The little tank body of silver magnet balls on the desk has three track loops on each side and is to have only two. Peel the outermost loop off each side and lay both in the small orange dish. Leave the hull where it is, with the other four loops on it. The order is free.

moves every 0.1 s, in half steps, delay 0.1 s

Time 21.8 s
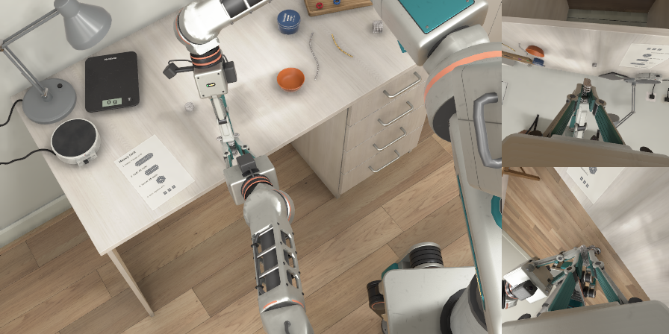C560 R471799443515591461493541591015e540720493 L473805438467542584407500464015e511757302

R498484506
R498484506
R498488506
hold
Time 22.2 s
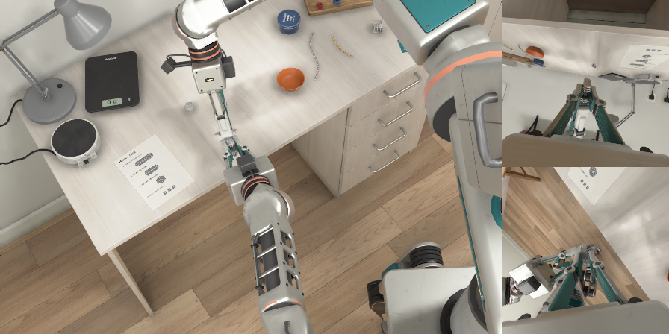C560 R471796444515591461493540591015e540718493 L473806437467542584407500463015e511757302

hold
hold
R502488511
R507480525502500501500
R520476554504500501500
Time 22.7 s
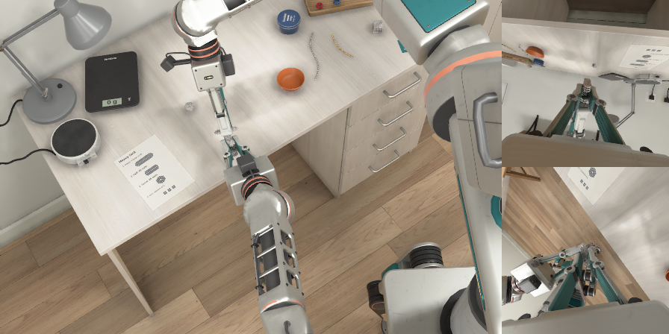C560 R471794445515591461493540591015e540718493 L473806437467542584407500464015e511757302

R537484579508500503500 L500498500501500498500
R552494599512500504500e572514544 L500500500505494486500
R562504609515500506500e585524549 L500500500511486471500
R567512612520500507500 L500500500521474451500
